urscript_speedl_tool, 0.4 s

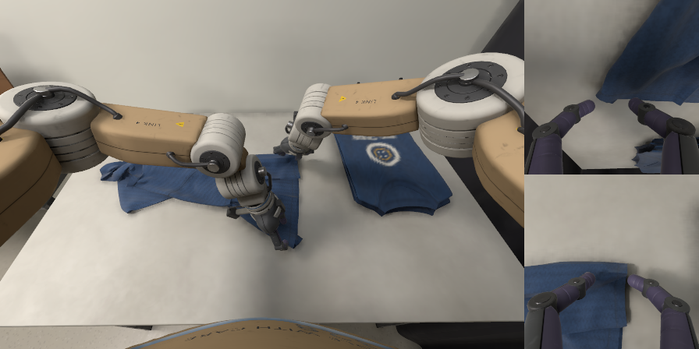R 96 509 485, 0 85 53, 100 0 0, 40, tips 0 -28 146, 0 28 147. L 53 511 223, 38 93 0, 0 0 100, 41, tips 0 29 146, 0 -28 146. Base. Head 0 52. Camera 566, 0 79 62, 100 0 0

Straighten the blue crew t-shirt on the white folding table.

speedl(in_tool([-0.023, -0.011, 0.060, 0.00, 0.00, 0.00]), a=5) # right
rq_move(175) # right
set_thumb([0.000, 0.000, 0.000]) # right
set_index([0.000, 0.000, 0.000]) # right
speedl(in_tool([0.003, 0.008, 0.068, 0.00, 0.00, 0.00]), a=5) # left
rq_move(172) # left
set_thumb([0.000, 0.000, 0.000]) # left
set_index([0.000, 0.000, 0.000]) # left
set_base([0.000, 0.000, 0.000])
set_head([0.00, 0.00])
